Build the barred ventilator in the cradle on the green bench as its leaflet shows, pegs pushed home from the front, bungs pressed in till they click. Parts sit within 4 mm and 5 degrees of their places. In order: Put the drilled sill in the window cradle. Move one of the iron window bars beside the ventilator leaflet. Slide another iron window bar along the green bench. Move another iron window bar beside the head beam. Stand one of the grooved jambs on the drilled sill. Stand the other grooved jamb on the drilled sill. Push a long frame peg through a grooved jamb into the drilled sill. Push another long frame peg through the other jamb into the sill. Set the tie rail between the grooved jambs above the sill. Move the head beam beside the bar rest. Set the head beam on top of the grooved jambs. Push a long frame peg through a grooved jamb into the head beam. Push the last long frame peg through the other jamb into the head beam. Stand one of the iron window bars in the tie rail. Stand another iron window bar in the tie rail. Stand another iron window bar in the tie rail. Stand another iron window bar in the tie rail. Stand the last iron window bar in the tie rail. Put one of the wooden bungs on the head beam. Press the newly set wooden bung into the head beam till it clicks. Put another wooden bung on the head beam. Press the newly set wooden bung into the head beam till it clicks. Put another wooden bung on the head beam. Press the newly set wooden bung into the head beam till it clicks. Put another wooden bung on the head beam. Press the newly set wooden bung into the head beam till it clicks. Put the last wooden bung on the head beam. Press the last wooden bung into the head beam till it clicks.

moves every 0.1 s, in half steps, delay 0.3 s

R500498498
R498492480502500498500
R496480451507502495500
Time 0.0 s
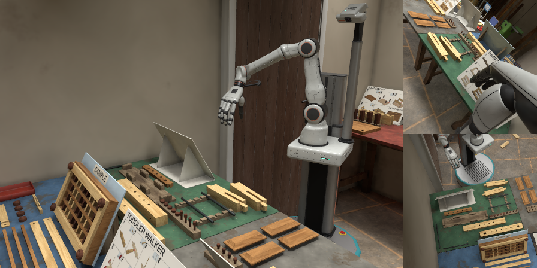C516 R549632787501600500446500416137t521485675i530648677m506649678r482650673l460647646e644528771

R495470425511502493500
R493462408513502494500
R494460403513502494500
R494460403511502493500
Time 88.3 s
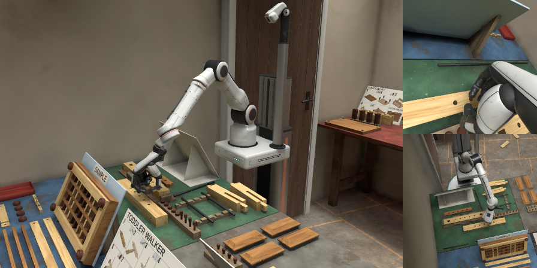C516 R437681639517598486402518506005t525548655i525586657m509561605r486557594l470555584e515552713

R448516451487468508500
R449516452487470508500
R451516454487472510500
R457516454487474510500
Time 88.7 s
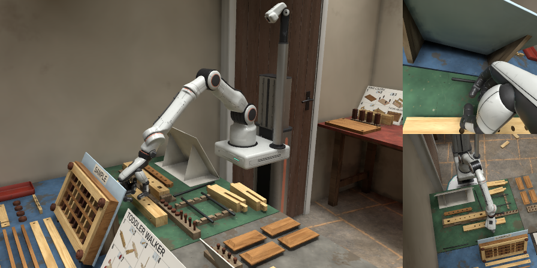C516 R425685627518597484403515479005t525548655i525586657m509561605r486557594l470555584e506562710

R461524457488476513500
R465534459488478513500
R477542473489486507500
R490544487491492505500
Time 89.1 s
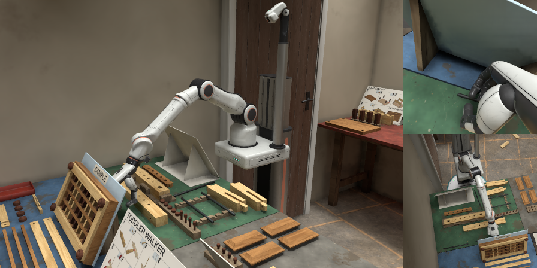C516 R414689616517597482410507457005t525548655i525586657m509561605r486557594l470555584e498575707

R497528496
hold
hold
hold
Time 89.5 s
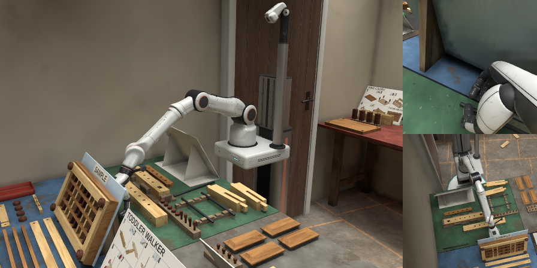C516 R408698609514597479416500445005t525548655i525586657m509561605r486557594l470555585e493587705

hold
hold
R504498500
R504496500
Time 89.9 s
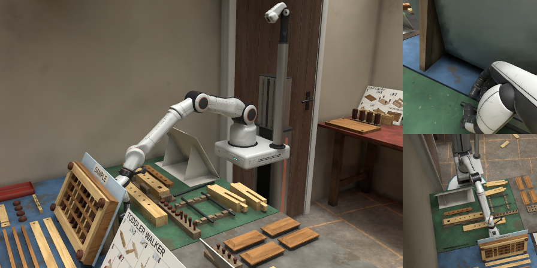C516 R408699609513597478416499446005t525548655i525586657m509561605r486557594l470555585e493588705

hold
hold
hold
R502500502
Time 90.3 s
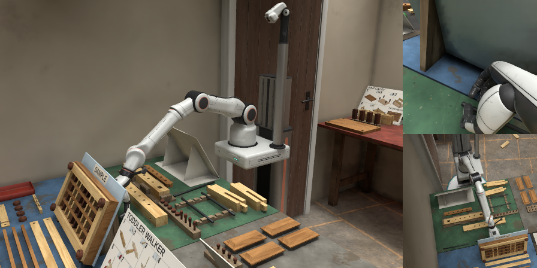C516 R408699609513597477416499446005t525548655i525586657m509561605r486557594l470555585e493587704

R502504504
R500508504
R500510504
R500510504
R500508504
R500506502
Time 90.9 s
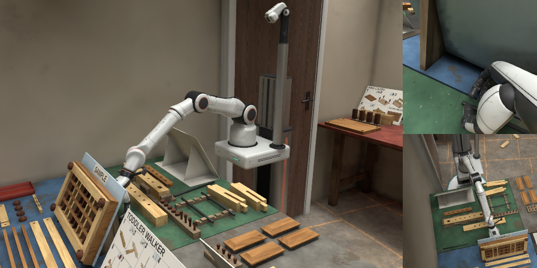C516 R408700609513597477416499446005t525548655i525586657m509561605r486557594l470555585e493588704

R502504502
R502506502
R502508502
R500508502
